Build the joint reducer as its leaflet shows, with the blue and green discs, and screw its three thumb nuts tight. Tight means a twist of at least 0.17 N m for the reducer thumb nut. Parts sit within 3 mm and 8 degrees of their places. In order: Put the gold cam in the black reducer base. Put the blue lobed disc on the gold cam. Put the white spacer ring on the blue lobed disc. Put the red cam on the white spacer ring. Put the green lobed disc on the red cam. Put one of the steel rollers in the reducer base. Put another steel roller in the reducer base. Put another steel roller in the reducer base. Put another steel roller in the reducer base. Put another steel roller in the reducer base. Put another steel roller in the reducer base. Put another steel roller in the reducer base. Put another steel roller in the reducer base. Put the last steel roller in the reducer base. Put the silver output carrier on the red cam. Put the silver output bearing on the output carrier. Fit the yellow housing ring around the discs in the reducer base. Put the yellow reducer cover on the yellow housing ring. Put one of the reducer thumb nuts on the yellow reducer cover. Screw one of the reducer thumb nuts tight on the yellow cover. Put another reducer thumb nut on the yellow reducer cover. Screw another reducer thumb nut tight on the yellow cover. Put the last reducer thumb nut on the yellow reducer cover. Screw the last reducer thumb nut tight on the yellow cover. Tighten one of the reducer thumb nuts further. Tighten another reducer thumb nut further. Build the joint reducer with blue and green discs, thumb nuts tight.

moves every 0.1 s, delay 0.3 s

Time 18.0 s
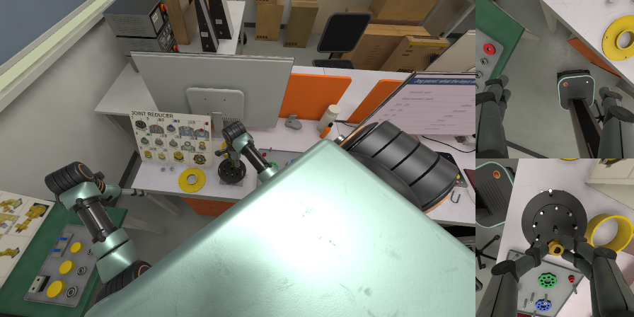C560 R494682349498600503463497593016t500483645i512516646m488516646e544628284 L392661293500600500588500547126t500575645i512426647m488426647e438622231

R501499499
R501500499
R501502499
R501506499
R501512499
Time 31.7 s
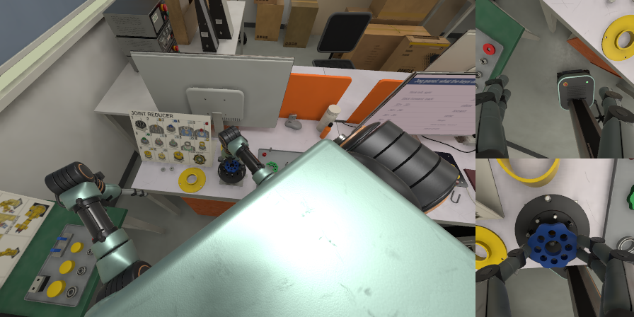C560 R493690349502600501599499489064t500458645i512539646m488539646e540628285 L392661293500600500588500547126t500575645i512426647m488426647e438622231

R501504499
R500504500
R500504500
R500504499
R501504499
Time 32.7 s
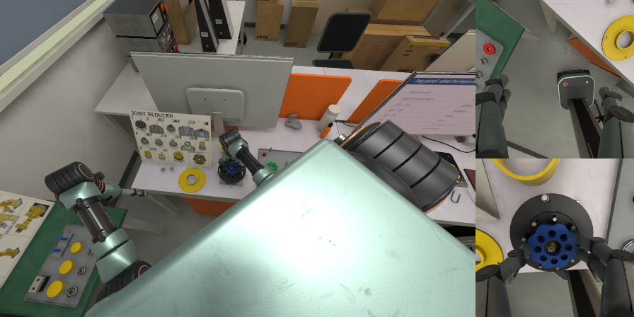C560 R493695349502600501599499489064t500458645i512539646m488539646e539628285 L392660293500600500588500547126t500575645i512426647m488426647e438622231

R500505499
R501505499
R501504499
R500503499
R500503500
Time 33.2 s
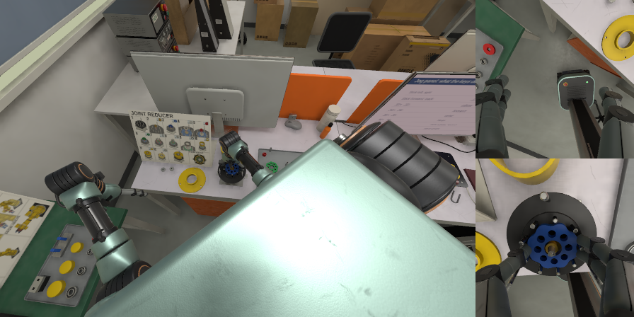C560 R493698349502600500599499489064t500458645i512539646m488539646e539628285 L392660293500600500588500547126t500575645i512426647m488426647e438622231

hold
R500499499
hold
R501499499
hold
hold
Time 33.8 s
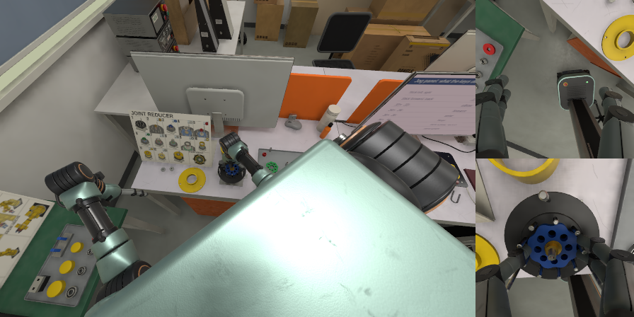C560 R493700349501600501599499489064t500458645i512539646m488539646e539628285 L392661293500600500588500547126t500575645i512426647m488426647e438622231

hold
Rt500511499
Rt500505500i500495500m500496500
Rt500499500i500501500m500501500
Rt500498500i500502500m500502500
Rt500497500i500503500m500503500
Rt500497500i500504500m500504500
Rt500496500i500505500m500505500
hold
Rt500499500
Rt500501500
hold
R500498499
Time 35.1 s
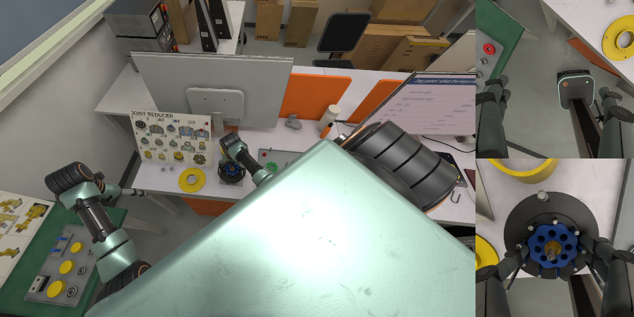C560 R493700349502600501599499489076t500452646i512545647m488546646e539628285 L392660293500600500588500547126t500575645i512426647m488426647e438622231

hold
R501494499
R501489499i500499500m500499500
R500478499t500509500i500491500m500491500
R500465499t500512500i500488500m500488500
R506458497500496500500t500511500i500488500m500488500
R516460495500489500500t500511500i500490500m500489500
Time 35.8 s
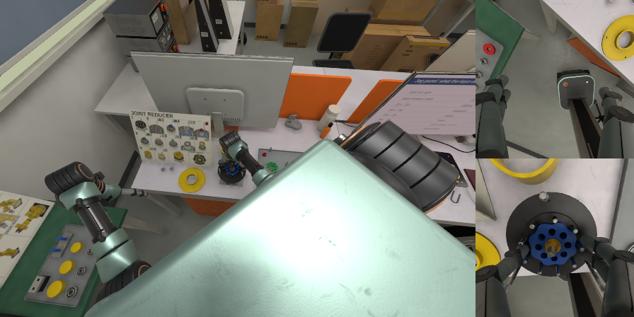C560 R493696349501600501599499489075t500453646i512545647m488545646e539628285 L392660293500600500588500547126t500575645i512426647m488426647e438622231

R527473491500478500500t500503500i500497500m500497500
R537492488499467500500t500503500i500497500m500497500
R545504486499461499500t500503500i500498500m500498500
R548508485500459499500t500508498i500495499m500495499
R546509485500460500500t500503500i500498500m500498500
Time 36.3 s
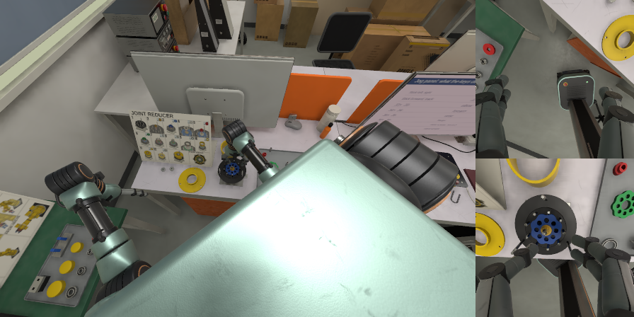C560 R499679347501600502600499506046t500468646i512531647m488531647e547628283 L392661293500600500588500547126t500575645i512426647m488426647e438622231

R546509485499459500500t500506499i500495499m500495499
R547509485499459500500t500498501i500500501m500501501
R546508485499460500500i500501500
R545508485500460500500
R546509485500460500500i500501500m500501500
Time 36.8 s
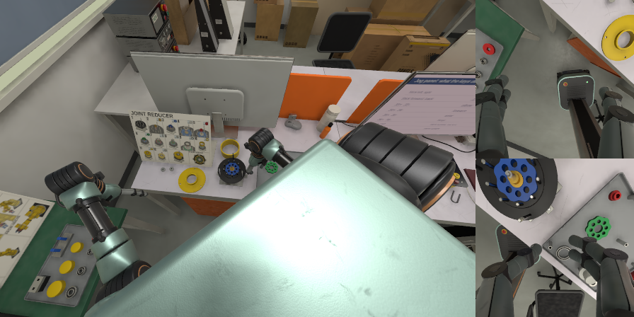C560 R523683339501600502568498573038t500473645i512527646m488527646e577621280 L392660293500600500588500547126t500575645i512426647m488426647e438622231

R545508485499460500500
R546508485499460500500
R545508485500460500500
R545508485500460500500
R545508485500460500500
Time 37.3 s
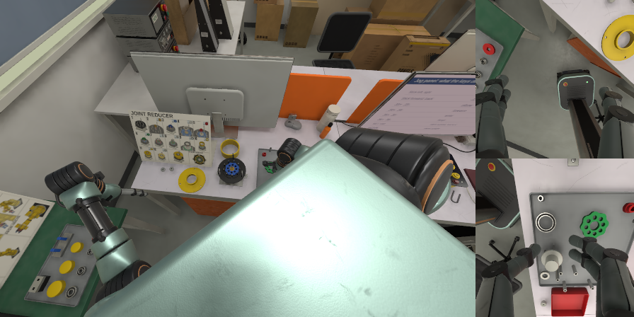C560 R548688332500600501498499600040t500471646i512528646m488528647e605599284 L392660293500600500588500547126t500575645i512426647m488426647e437622231

R545508485500460500500
R544510485500460499500
R542512486500460499500
R533519490500469500500
R522529493500483500500
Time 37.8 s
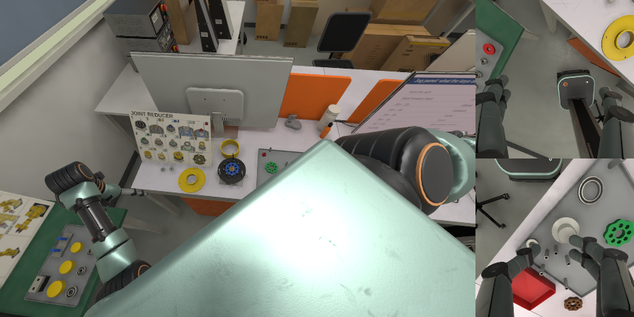C560 R573693324500600501430499571041t500471646i512528647m488529647e617575294 L392660293500600500588500547126t500575645i512426647m488426647e437622231

R510529495500494500500
R502521497
R500512498500499499500
R499503499
hold
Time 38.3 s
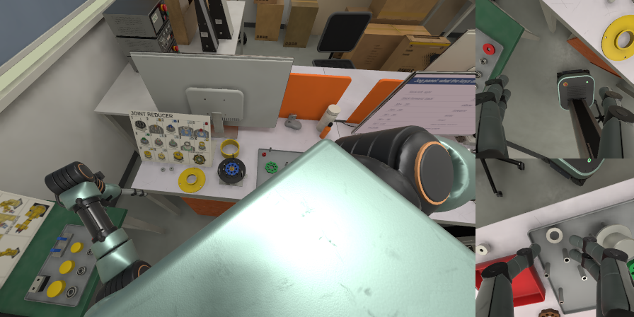C560 R588705320499600500406499533041t500471646i512528647m488529647e616581284 L391660293500600500588500547126t500575645i512426647m488426647e437622231

hold
hold
hold
hold
R499499499
hold
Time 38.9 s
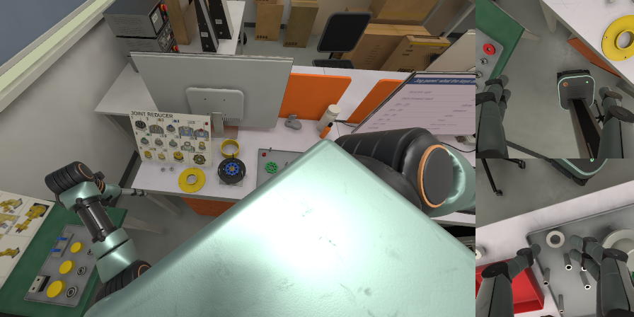C560 R589709319500600500405500532041t500471646i512528647m488529647e614586280 L391660293500600500588500547126t500575645i512426647m488426647e437622231

hold
hold
R500503499
R500508499
R500512499
R500515499
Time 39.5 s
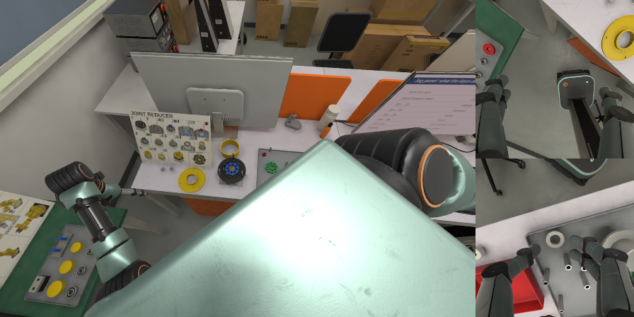C560 R588709319500600500405500532041t500471646i512528647m488529647e614586280 L391660293500600500588500547126t500575645i512426647m488426647e437622231

R500513498
R499508498
R499503498
hold
hold
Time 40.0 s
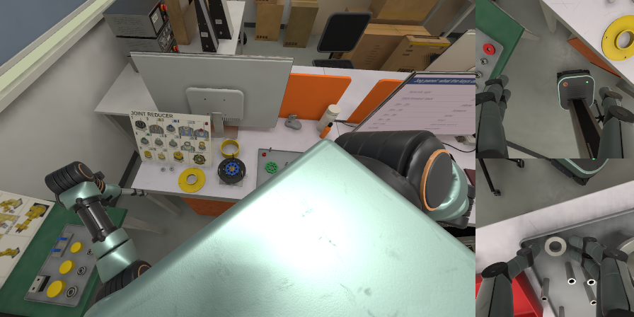C560 R588716320500600500405500532041t500471646i512528646m488528647e610594276 L391660293500600500588500547126t500575645i512426647m488426647e437622231

Rt500505500i500496500m500496500
R501501498i500495500m500495500
Rt500506500
Rt500506500i500495500m500495500
R500501499t500506500i500496500m500495500
Rt500506499i500496500
Rt500506499i500496500m500495500
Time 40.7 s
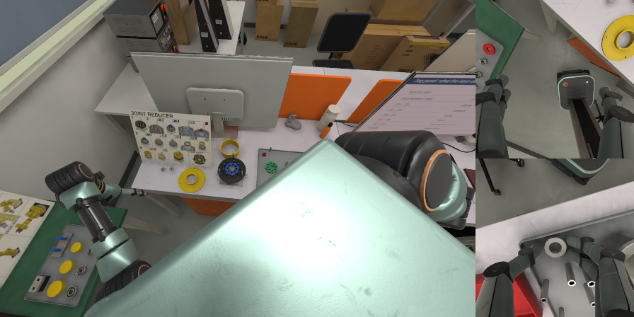C560 R589716320500600500405500532034t500474646i512524646m488524646e610594276 L392661293500600500588500547126t500575645i512426647m488426647e437622232

Rt500501499i500495500m500499500
Rt500503499i500499500m500499500
Rt500507498i500497499m500497499
Rt500510497i500497498m500496498
Ri500496499
Rt500508498m500495499
Ri500495499
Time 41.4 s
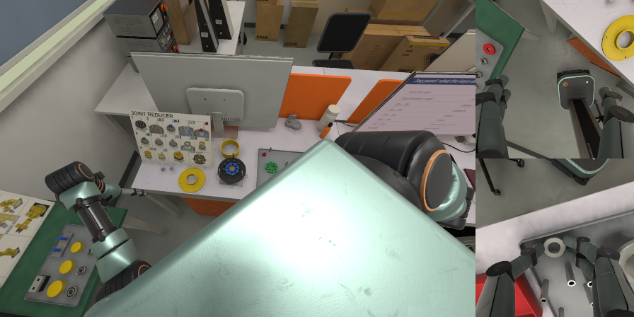C560 R589716320500600500405500532025t500478645i512520646m488520646e610594276 L392661293500600500588500547126t500575645i512426647m488426647e437622232

hold
R500500499
R500494499
R500485500
R498470501
R493458502
R479453505
R463456509500501501500
